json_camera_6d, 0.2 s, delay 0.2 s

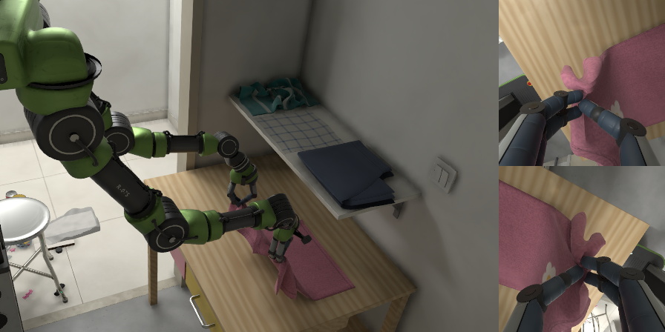R 94 270 1612, -11 81 58, -54 44 -72, 0, tips 0 -6 142, 12 8 145, -12 8 144. L -29 121 1799, -10 81 58, 99 11 2, 0, tips 0 5 142, 12 -7 145, -12 -6 144. Base. Camera 2104, 10 -81 -58
{"right": {"position": [0.094, 0.270, 1.612], "rotation": [0.835, 0.389, -0.388, -0.539, 0.443, -0.716], "gripper": 0.000, "thumb": [0.000, -0.006, 0.142], "index": [0.012, 0.008, 0.145], "middle": [-0.012, 0.008, 0.144]}, "left": {"position": [-0.029, 0.121, 1.799], "rotation": [0.052, -0.576, 0.816, 0.993, 0.113, 0.017], "gripper": 0.000, "thumb": [0.000, 0.005, 0.142], "index": [0.012, -0.007, 0.145], "middle": [-0.012, -0.006, 0.144]}, "base": [0.000, 0.000, 0.000]}

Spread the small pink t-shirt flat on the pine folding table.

{"right": {"position": [0.078, 0.250, 1.590], "rotation": [0.838, 0.381, -0.389, -0.536, 0.449, -0.714], "gripper": 0.000, "thumb": [0.000, 0.009, 0.134], "index": [0.012, -0.005, 0.139], "middle": [-0.012, -0.005, 0.138]}, "left": {"position": [-0.045, 0.100, 1.777], "rotation": [0.052, -0.579, 0.814, 0.994, 0.107, 0.013], "gripper": 0.000, "thumb": [0.000, -0.010, 0.133], "index": [0.012, 0.007, 0.138], "middle": [-0.012, 0.006, 0.139]}, "base": [0.000, 0.000, 0.001]}
